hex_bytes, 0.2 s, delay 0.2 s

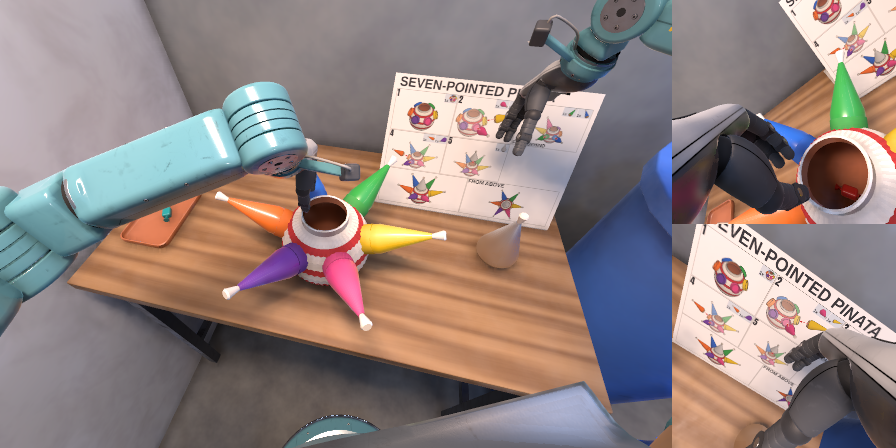R 316 326 445, -25 92 -32, 26 38 89, 96, tips 15 -12 123, 21 106 124, 4 107 125. L -51 367 350, 0 100 -1, -3 -1 -100, 32, tips 15 -23 125, 21 -69 125, 4 -70 125. Base. Camera 571, 0 79 61, 100 0 0

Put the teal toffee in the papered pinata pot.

7EB7FE87877172C8AC0008008008008008008008008008005D27627EF7EF7DB90A605800800800800800800800800800800800800
